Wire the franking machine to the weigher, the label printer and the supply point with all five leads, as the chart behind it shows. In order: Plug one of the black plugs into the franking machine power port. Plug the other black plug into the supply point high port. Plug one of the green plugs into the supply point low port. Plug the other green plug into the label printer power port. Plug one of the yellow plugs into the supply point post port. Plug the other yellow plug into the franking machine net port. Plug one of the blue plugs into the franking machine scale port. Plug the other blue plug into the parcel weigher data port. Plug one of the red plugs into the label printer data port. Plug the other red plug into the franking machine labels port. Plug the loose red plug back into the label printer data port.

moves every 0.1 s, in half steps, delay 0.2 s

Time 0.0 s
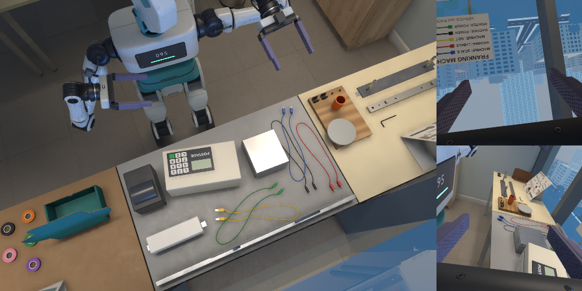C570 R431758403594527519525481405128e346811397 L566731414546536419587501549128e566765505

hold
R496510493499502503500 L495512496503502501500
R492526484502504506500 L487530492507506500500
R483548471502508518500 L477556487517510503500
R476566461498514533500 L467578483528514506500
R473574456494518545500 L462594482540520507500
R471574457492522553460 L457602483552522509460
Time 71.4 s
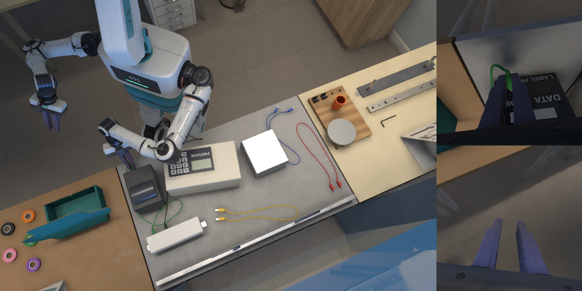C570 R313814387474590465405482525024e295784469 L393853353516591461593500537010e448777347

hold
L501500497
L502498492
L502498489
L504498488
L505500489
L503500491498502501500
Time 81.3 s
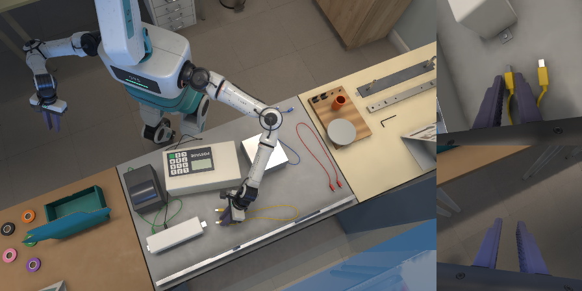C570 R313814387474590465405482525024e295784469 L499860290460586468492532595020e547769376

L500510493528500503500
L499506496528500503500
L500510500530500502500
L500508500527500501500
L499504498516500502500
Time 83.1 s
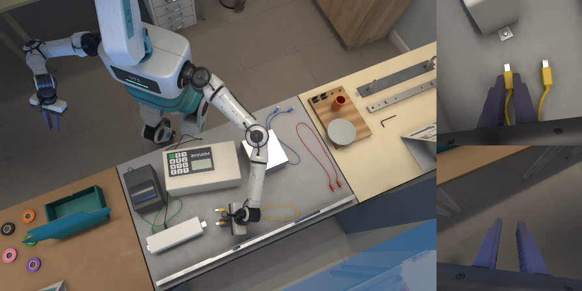C570 R313814387474590465405482525024e295784469 L499863289458591497492500600013e534774360

hold
L501496502
L499482506
L498464511494500499494
L499448517479500497500
L500442522465500497500
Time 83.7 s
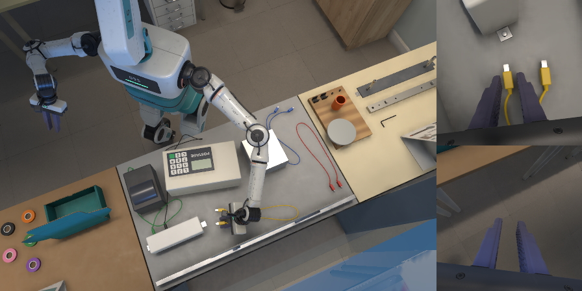C570 R313814387474590465405482525024e295784469 L499861289458591497492500600026e535773361

L499452520460500498500
L498470516464500500500
L499498510477502501500
L499518506491502501500
L498518501
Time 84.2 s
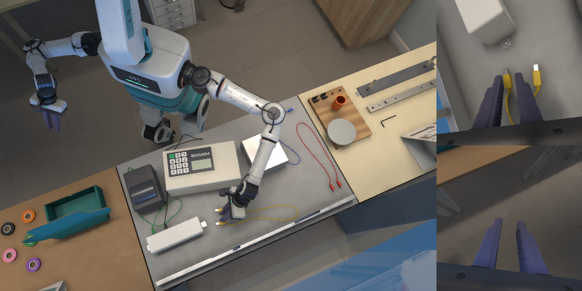C570 R313814387474590465405482525024e295784469 L499849294461587470492529595020e550765380

hold
hold
hold
L499514491500498500500
L496528483500496500500
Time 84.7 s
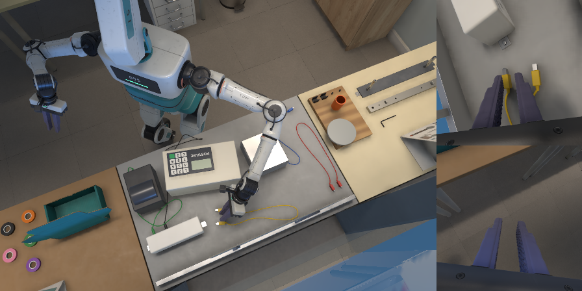C570 R313814387474590465405482525024e295784469 L499851294460586467492533594020e550765382

L498532487
L501526494
L502518496
L499514498
L499510498
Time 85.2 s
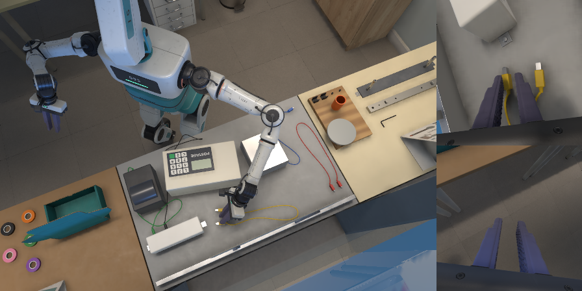C570 R313814387474590465405482525024e295784469 L498857292461586467491532594020e548767378

L501506497
L501502494
L502500489
L502502484
L502504484
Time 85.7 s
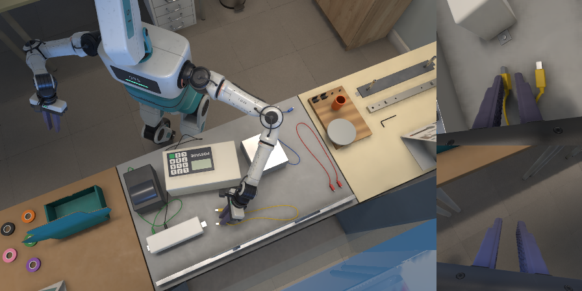C570 R313814387474590465405482525024e295784469 L498859291461586466491533594020e547768377

L500506486
L501508487
L501504487
L503500486
L501500490
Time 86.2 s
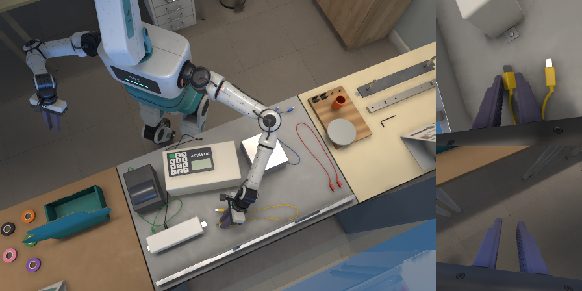C570 R313814387474590465405482525024e295784469 L499860287461586467491533594020e546769374

hold
hold
L500500500500500500493
hold
hold
